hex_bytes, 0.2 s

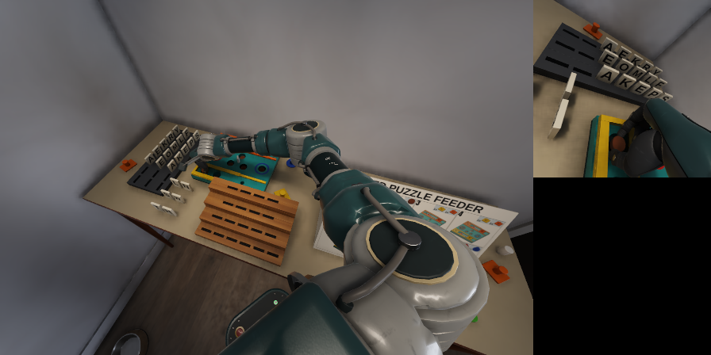R -269 645 501, 0 100 1, -73 0 69, 10, tips 15 28 124, 15 63 126, 7 44 66, -10 42 59, -21 41 54. Base. Head -35 54. Camera 691, 0 82 58, 100 0 0

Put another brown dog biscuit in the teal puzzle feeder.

800800800800800800E188007D9800801827801800800800800800800800800800800800800800800
